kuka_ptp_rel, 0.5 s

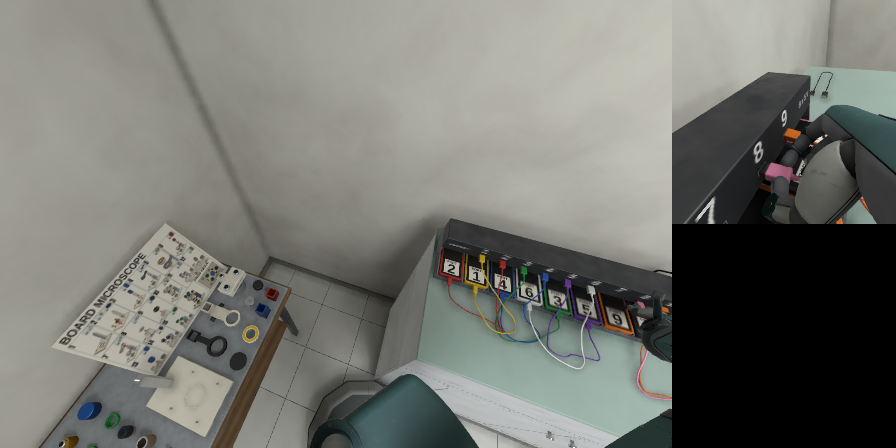R joints 3 61 79 -15 57, 821 -6 70, 50 48 -72, 70 -71 1, 4, tips 17 33 106, 18 60 108, 7 45 62. Torso joints 863. Base. Head 60 55. Camera -24 235 784, 29 50 -82, 87 -50 0

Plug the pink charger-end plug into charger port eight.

PTP_REL {A1 -0.57, A2 0.59, A3 -0.92, A4 -0.08, A5 -0.02}
GRIP(0.0)
SET_base({forward 0.0, left 0.0, turn_left -0.05})
